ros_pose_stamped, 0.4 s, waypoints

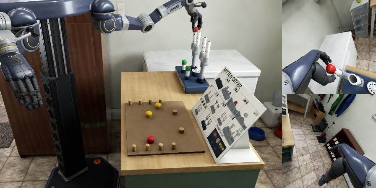R 464 -361 371, 0 0 -100, 100 0 0, 96, tips 15 -12 123, 21 106 124, 4 106 125, -13 107 122, -28 104 102. L 226 861 330, 3 1 -100, 10 -100 0, 43, tips 15 -17 124, 24 -75 126, 6 -75 125, -10 -42 58, -22 -40 52. Base. Camera 1194 -587 756, -63 61 -48, 69 72 1
right_pose: {position: {x: 0.4642, y: -0.3606, z: 0.3706}, orientation: {x: -0.707, y: -0.707, z: 0.001, w: 0.001}}
right_gripper: {position: 0.0960}
right_thumb: {thumb_x: 0.0150, thumb_y: -0.0120, thumb_z: 0.1231}
right_index: {index_x: 0.0211, index_y: 0.1057, index_z: 0.1242}
right_middle: {middle_x: 0.0040, middle_y: 0.1063, middle_z: 0.1253}
right_ring: {ring_x: -0.0125, ring_y: 0.1067, ring_z: 0.1216}
right_little: {little_x: -0.0281, little_y: 0.1044, little_z: 0.1022}
left_pose: {position: {x: 0.2257, y: 0.8609, z: 0.3300}, orientation: {x: -0.999, y: -0.050, z: -0.016, w: 0.003}}
left_gripper: {position: 0.0432}
left_thumb: {thumb_x: 0.0145, thumb_y: -0.0168, thumb_z: 0.1244}
left_index: {index_x: 0.0236, index_y: -0.0750, index_z: 0.1257}
left_middle: {middle_x: 0.0061, middle_y: -0.0748, middle_z: 0.1252}
left_ring: {ring_x: -0.0099, ring_y: -0.0421, ring_z: 0.0581}
left_little: {little_x: -0.0219, little_y: -0.0402, little_z: 0.0520}
base: {forward: 0.0000, left: 0.0000, turn_left: 0.000}

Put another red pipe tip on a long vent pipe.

right_pose: {position: {x: 0.4641, y: -0.3606, z: 0.3707}, orientation: {x: -0.707, y: -0.707, z: 0.000, w: 0.001}}
left_pose: {position: {x: 0.2256, y: 0.8612, z: 0.3533}, orientation: {x: -0.999, y: -0.050, z: -0.016, w: 0.003}}
left_gripper: {position: 0.0479}
left_thumb: {thumb_x: 0.0147, thumb_y: -0.0162, thumb_z: 0.1244}
left_index: {index_x: 0.0236, index_y: -0.0784, index_z: 0.1256}
left_middle: {middle_x: 0.0061, middle_y: -0.0780, middle_z: 0.1252}
left_ring: {ring_x: -0.0099, ring_y: -0.0396, ring_z: 0.0640}
left_little: {little_x: -0.0214, little_y: -0.0392, little_z: 0.0572}
base: {forward: 0.0000, left: 0.0001, turn_left: 0.000}
